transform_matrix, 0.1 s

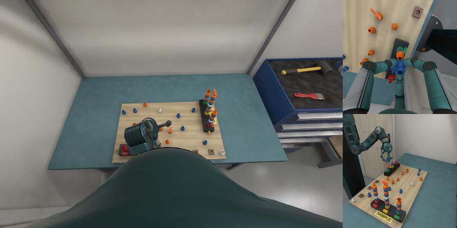R 354 80 171, 0 0 -100, -97 24 0, 18, tips 0 -17 151, 16 9 150, -15 8 150. Base. Camera 98 -3 839, 51 -3 -86, -5 -100 0
matrix: -0.244 -0.970 0.000 0.354 -0.970 0.244 -0.001 0.080 0.001 0.000 -1.000 0.171; gripper: 0.018; thumb: 0.000 -0.017 0.151; index: 0.016 0.009 0.150; middle: -0.015 0.008 0.150
base: 0.000 0.000 0.000

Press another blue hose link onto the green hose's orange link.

matrix: -0.246 -0.969 0.000 0.354 -0.969 0.246 -0.003 0.080 0.003 -0.001 -1.000 0.151; gripper: 0.019; thumb: 0.000 0.011 0.133; index: -0.017 -0.010 0.124; middle: 0.019 -0.011 0.124
